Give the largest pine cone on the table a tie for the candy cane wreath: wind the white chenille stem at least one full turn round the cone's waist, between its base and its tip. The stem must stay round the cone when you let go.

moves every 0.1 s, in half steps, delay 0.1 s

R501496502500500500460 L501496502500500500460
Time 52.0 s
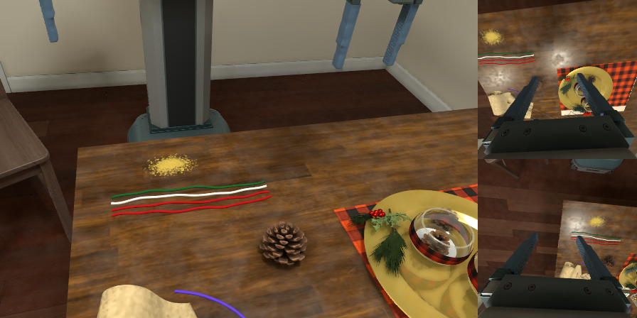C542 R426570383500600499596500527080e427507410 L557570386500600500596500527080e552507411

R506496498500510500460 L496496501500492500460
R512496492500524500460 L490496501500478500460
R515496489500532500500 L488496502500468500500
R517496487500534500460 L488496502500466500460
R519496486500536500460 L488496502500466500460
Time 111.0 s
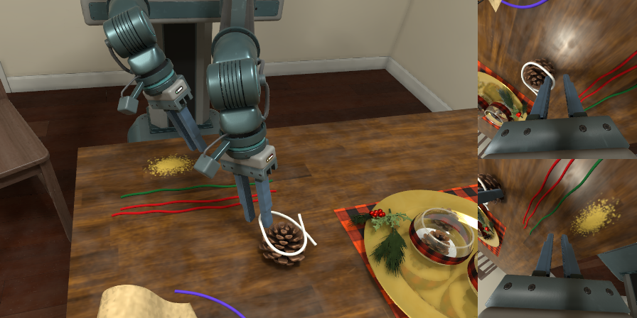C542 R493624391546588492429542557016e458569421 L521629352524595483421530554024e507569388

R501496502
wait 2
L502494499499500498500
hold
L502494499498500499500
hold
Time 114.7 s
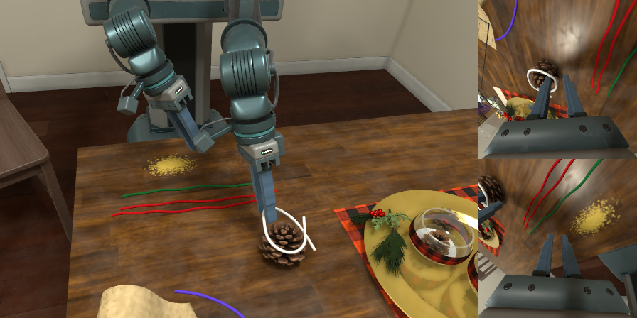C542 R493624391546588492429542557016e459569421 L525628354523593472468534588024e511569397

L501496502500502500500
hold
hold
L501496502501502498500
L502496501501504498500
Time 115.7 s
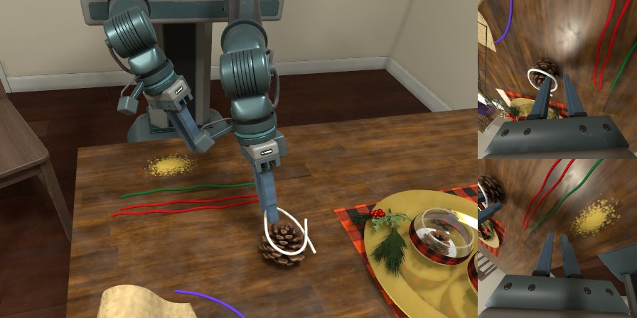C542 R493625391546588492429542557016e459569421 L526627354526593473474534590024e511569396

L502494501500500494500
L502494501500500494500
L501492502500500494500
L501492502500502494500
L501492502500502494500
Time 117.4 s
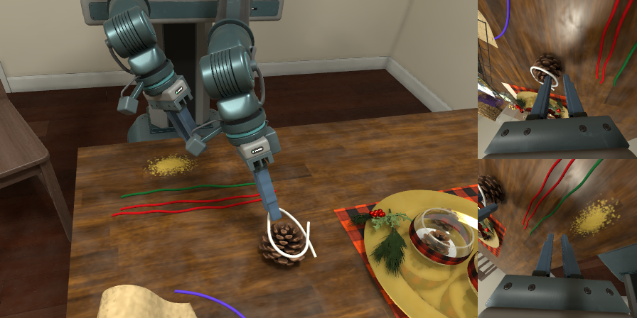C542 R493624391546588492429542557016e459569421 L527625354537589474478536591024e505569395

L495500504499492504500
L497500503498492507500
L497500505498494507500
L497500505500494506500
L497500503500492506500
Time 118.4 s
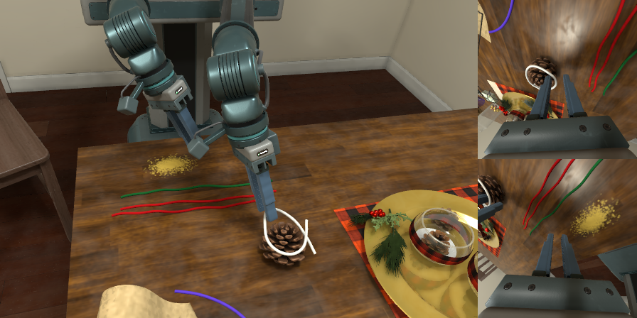C542 R493624391546588492429542557016e459569421 L525627355530593478462532586024e507569394

L499500502500494506500
L499500502502492506500
L497500503502492508500
L497500503500494508500
L499500502500494506500
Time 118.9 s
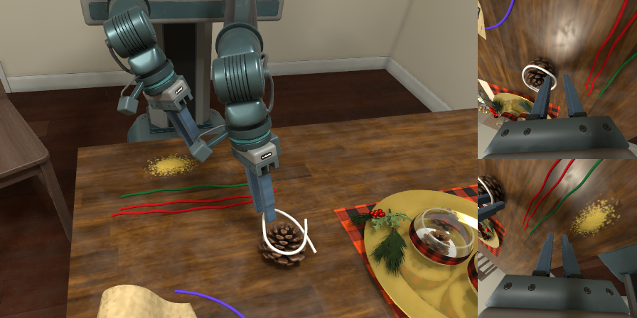C542 R493625391546588492429542557016e459569421 L524629355526595481454529584024e509569392

hold
hold
hold
L505496503500500500500
L507496504
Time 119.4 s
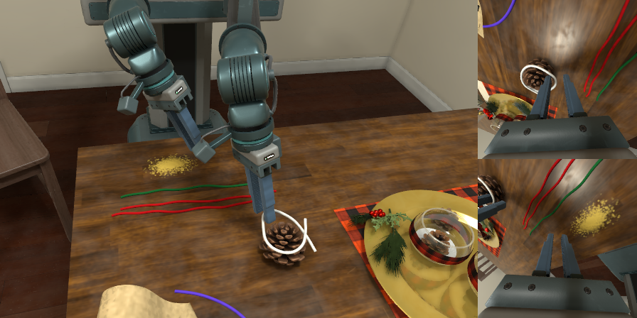C542 R493625391546588492429542557016e459569421 L524629355523596482451527583024e510569392

hold
hold
L501496502
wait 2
L499498502501496502500
L497500503502492506500
L495500504504492507500
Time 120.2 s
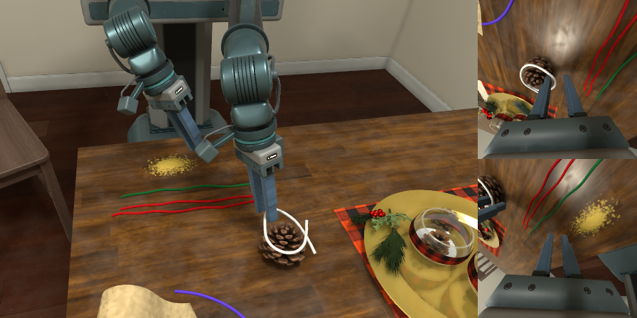C542 R493624391546588492429542557016e459569421 L525629356523596483450527582024e511569392

L495500504504492505500
L496500501502492506500
L496500501502492508500
L497500503504492507500
L494500502504492505500
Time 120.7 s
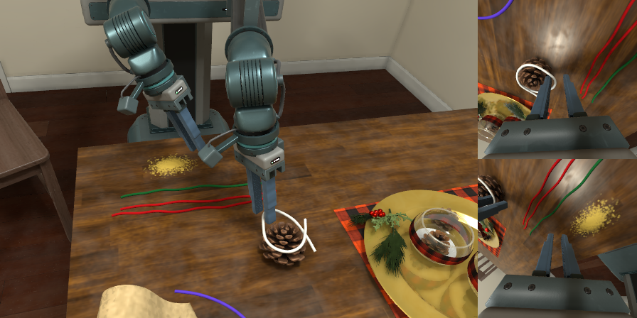C542 R493625391546588492429542557016e459569421 L524630356518598487442521579024e513569389

L496498501502492506500
L496498501502492508500
L497498503504492507500
L496498501504492507500
L496498501504494507500
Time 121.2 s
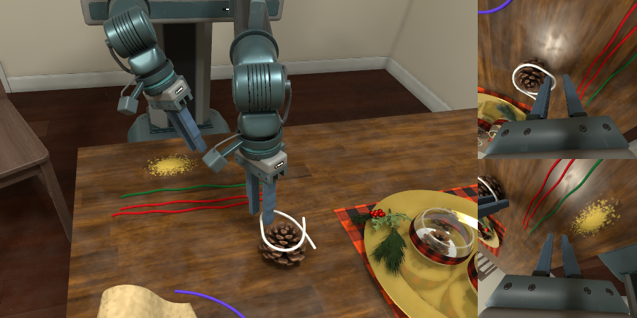C542 R493625391546588492429542557016e459569421 L523631356513599492435515574024e515569387

L497498503504494507500
L499498502504494507500
L498498501502494508500
L498498501502494508500
L497496503504494507500
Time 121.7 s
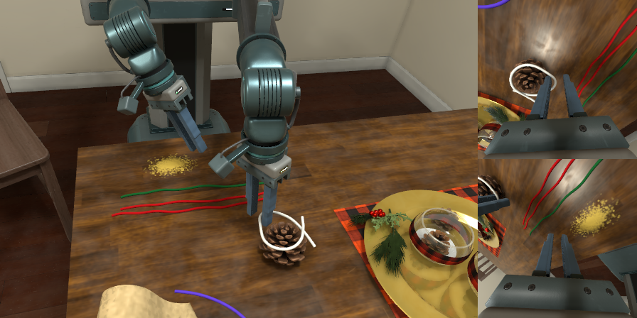C542 R493625391546588492429542557016e459569421 L522632356506600496430507571024e518569384

L499496502
hold
hold
L501496504
L504496505
hold
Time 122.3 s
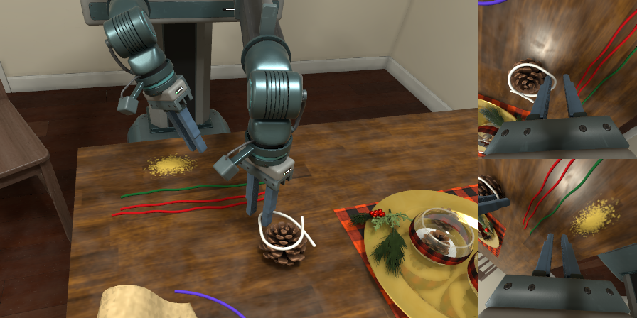C542 R493625391546588492429542557016e459569421 L522632356503600498428504569024e519569383

hold
L501496502
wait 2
L500496500495498497500
L500494500492496494500
L500494500491498492500
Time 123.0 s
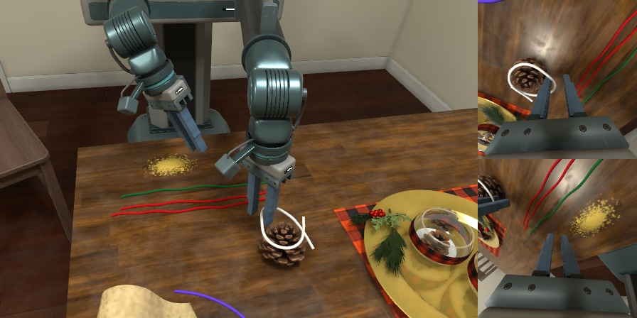C542 R493625391546588492429542557016e459569421 L522632356505600496427506568024e519569384

L500494500491498490500
L502492501491500490500
L502492501491500490500
L501492502491500490500
L499490502491500490500
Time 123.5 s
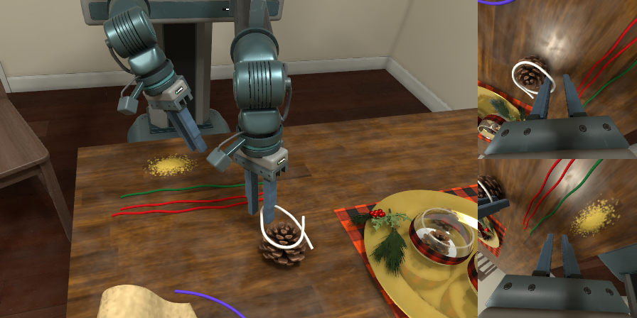C542 R493625391546588492429542557016e459569421 L522631356513598488427518566024e515569389

L501490502491500490500
L500490500491500492500
hold
L499494502499500496500
L501496502499500498500
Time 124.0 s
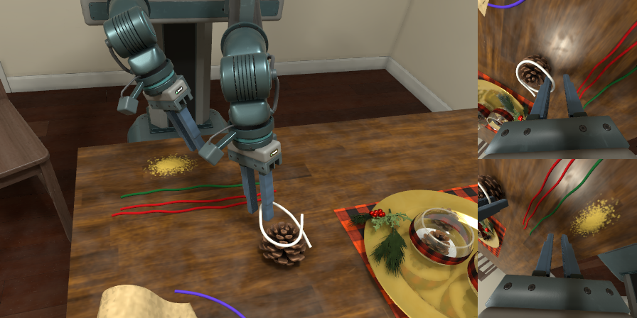C542 R493624391546588492429542557016e459569421 L522629356520596482429527565024e511569393

hold
hold
L504496499
L507494496499500498500
L508492493496500495500
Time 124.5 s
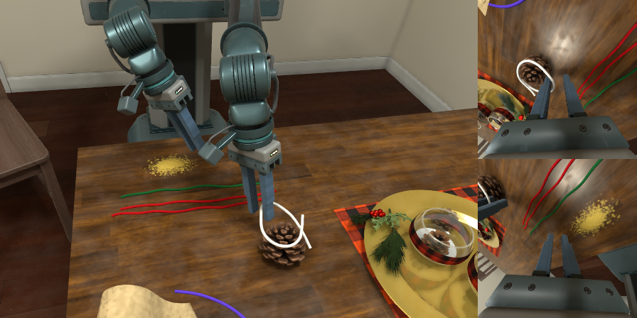C542 R493624391546588492429542557016e459569421 L523629356520596482429527565024e511569393

L508490493494500494500
L509488495491500492500
L507488496491500492500
L504490499
L502494499499500496500
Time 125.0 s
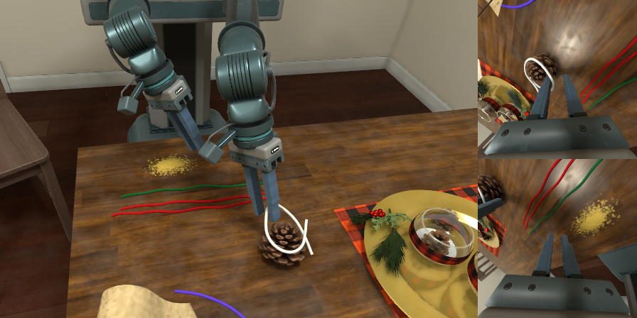C542 R493624391546588492429542557016e459569421 L525628354526594476431535563024e510569394

hold
L499496502
hold
hold
hold
L503496497498500501500
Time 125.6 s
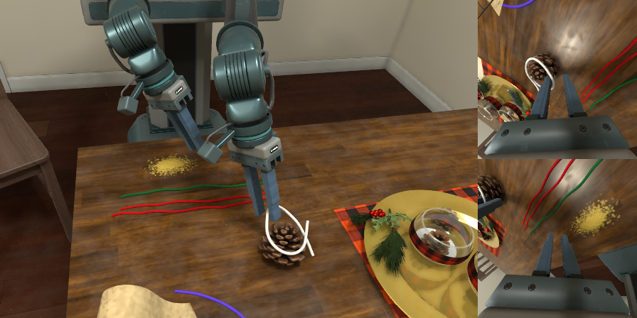C542 R493625391546588492429542557016e459569421 L525628354527593476431536563024e509569394

L506494494498500499500
L509492495497500497500
L509492495497500497500
hold
hold
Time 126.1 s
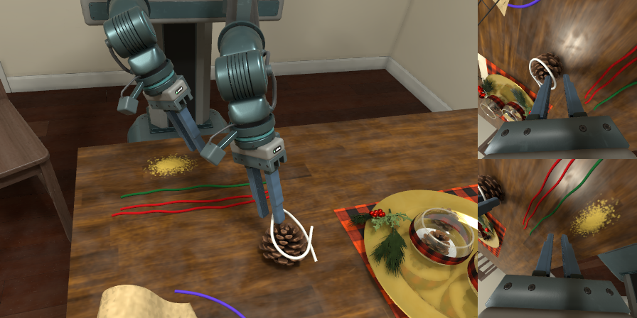C542 R493624391546588492429542557016e459569421 L527627352529592474432539562024e510569394

hold
L499492502497500497500
L499490502494500495500
L499488502494500494500
L499488502496500493500
L497488503496500493500
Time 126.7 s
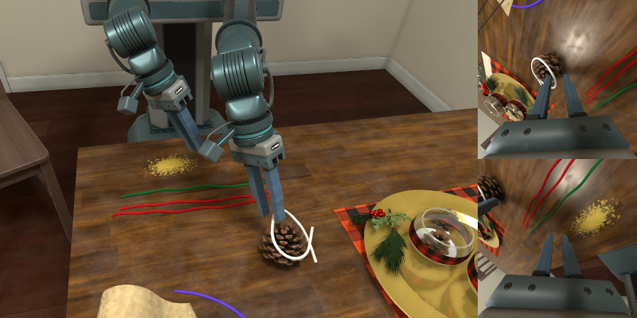C542 R493624391546588492429542557016e459569421 L527626352532590471433543561024e508569396

L499488502494500494500
hold
L501494502
hold
hold
R501492502 L501492502
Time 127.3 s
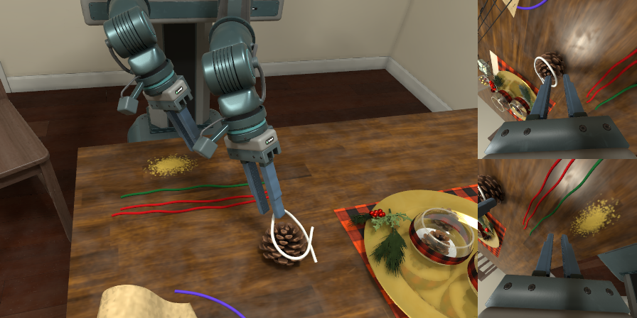C542 R493625391546588492429542557016e459569421 L526624353535588469435547560024e506569398

R501480502e500484500 L501480502e499484498
R501468502e498472501 L501468502e499472498
R499466502e498470501 L501466502e499470498
R499476502e498482501 L501476502e499482498
hold
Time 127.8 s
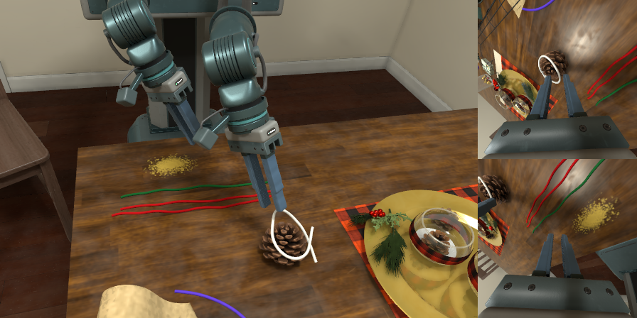C542 R493620391546588492429542557016e459564421 L526619353535588469435547560024e506564398

hold
L501500502501500502494
L501506502504500507500
L502512501510500512500
L504516501513502515500
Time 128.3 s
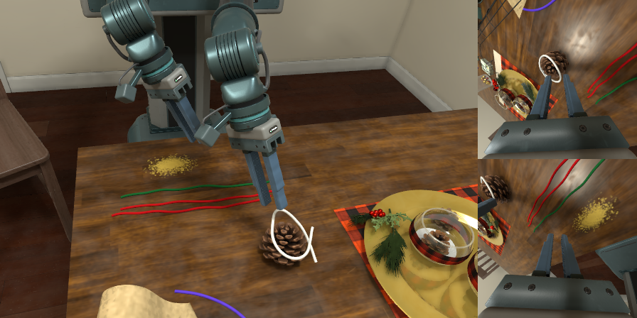C542 R493619391546588492429542557016e458563421 L527619353533589470434545560024e507563397

L502514501513502517500
L503512503513502517500
L505510503512502517500
L505508503512502517500
L505506503513500515500
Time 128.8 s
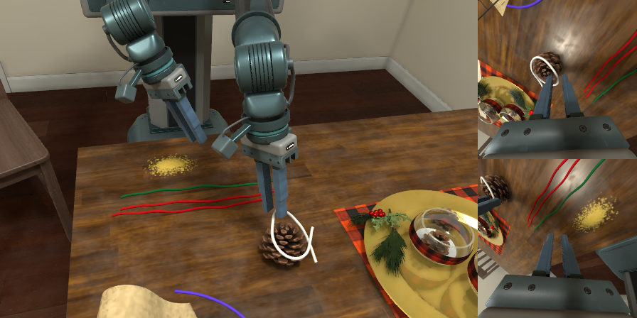C542 R493619391546588492429542557016e458563421 L528624353519596481430527566018e516563390

L502502501507500510500
hold
R501496502 L499496502
hold
L501496502499500498491
